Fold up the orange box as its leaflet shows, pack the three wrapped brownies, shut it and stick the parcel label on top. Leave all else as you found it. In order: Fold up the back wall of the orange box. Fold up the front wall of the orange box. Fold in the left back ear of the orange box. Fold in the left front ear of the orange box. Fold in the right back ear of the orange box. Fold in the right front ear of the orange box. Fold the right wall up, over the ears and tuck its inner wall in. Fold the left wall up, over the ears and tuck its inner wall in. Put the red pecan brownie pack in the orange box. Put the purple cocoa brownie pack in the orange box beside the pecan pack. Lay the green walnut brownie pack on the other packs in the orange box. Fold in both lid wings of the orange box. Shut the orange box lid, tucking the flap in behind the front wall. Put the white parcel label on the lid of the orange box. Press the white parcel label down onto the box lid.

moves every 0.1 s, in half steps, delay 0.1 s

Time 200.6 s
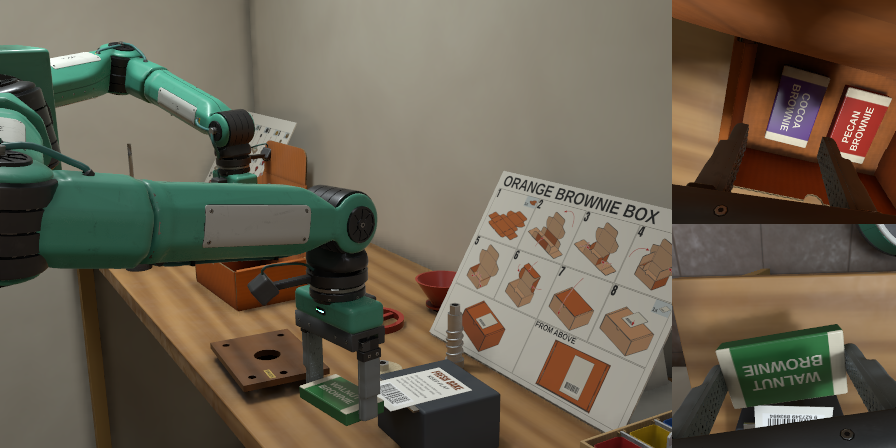C514 R495602469499600499432501573094e431533407 L442599647501600500565500424058e370517703

R455488622499434503500 L442466571498438501500
R460490623501436502500 L443468570500438500497
R463490624503436501500 L444468567500438500500
R467490626504436502500e606474571 L445466569500438500497e416492511
R470492627502438503500e610470587 L442468568500440500500
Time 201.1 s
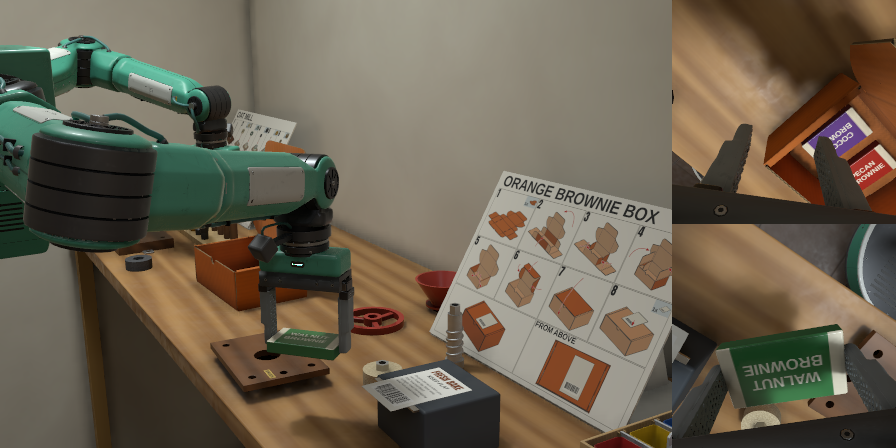C514 R485599501499600497403500523094e455527420 L429590665500600500596500471049e346515709

R473490627501440502500e609470600 L442468568500440500497
R470492627503438501500e600476609 L449472561501446502500
R472492626503438501500e592478614 L459476550501456502497
R473492624504438502500e583478623 L474484530500472500500
R473492624504438502500e573482629 L489492512500488500497
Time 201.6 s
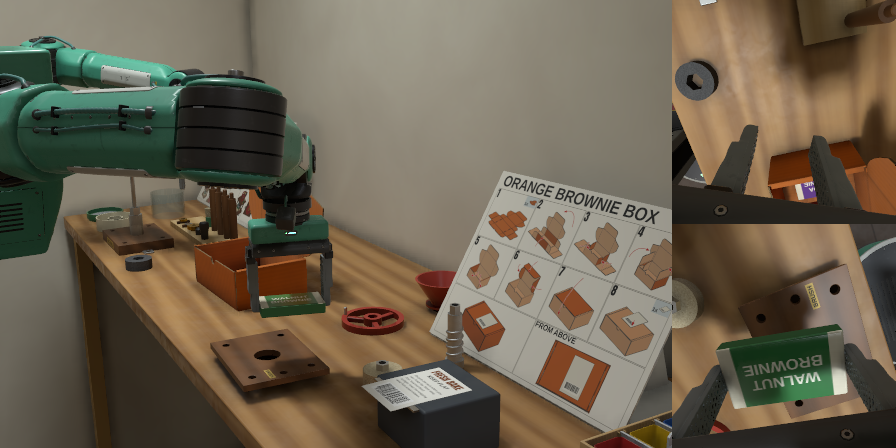C514 R478598534500600497406499467094e480520449 L416583680500600500598500518043e328516709

R473492624503440501500e563486632
R472494626503438501500e552490634
R470492624503438501500e540492637
R469490622503438501500e529492632
R469492622503438501500
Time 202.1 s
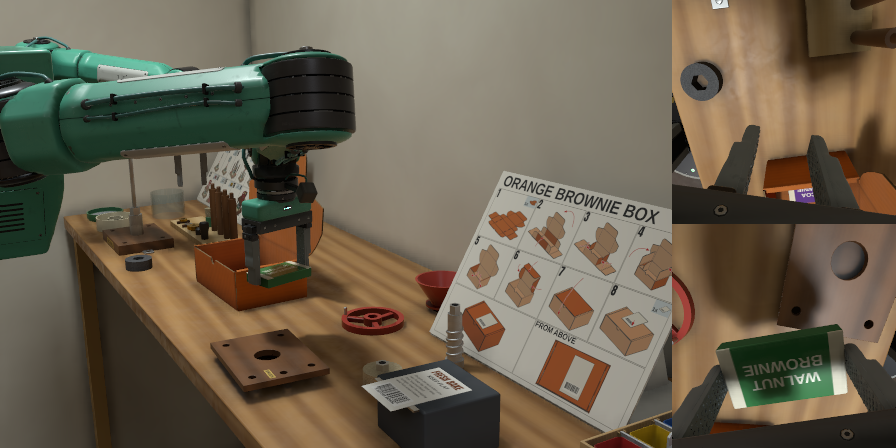C514 R472596567499600498439498421094e493517484 L416583681500600500598500520040e328516709

R468492621503438501500
R468492621503438501500
R470494619503438501500
R467498619502438499500 L498498497
R463502620503436498500e476508625
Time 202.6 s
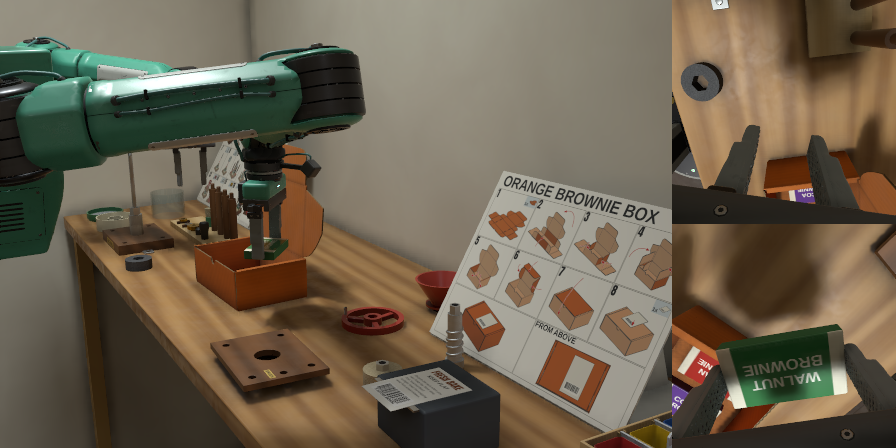C514 R464595599499600499491498400094e493519518 L416583681500600500598500520040e328516709

R462508618504436499500
R460512616503438501500
R466516600503446501500
R474522576502458499500
R486520543502474499500
